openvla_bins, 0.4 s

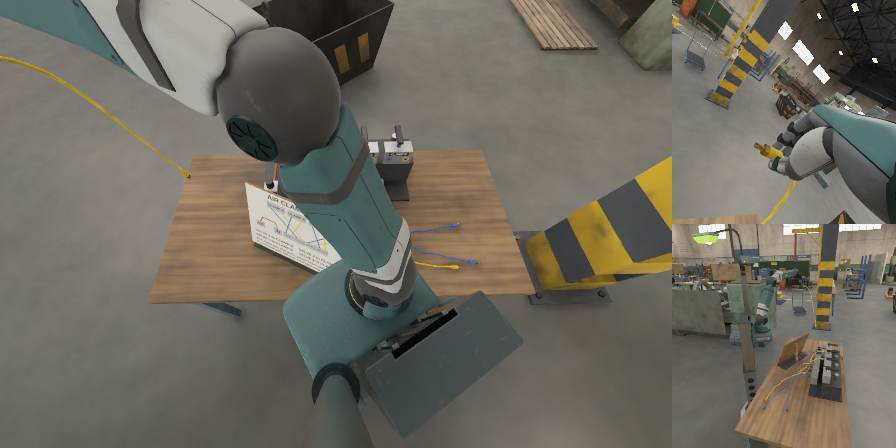R -543 -235 372, -36 32 88, -84 -53 -15, 9, tips 15 33 124, 23 56 125, 4 57 125. Base. Head -30 63. Camera 1811, 0 -45 -89

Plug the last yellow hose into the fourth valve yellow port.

131 100 72 139 106 139 0 128 128 128 128 128 128 128 128 128 128 128 128 128 128
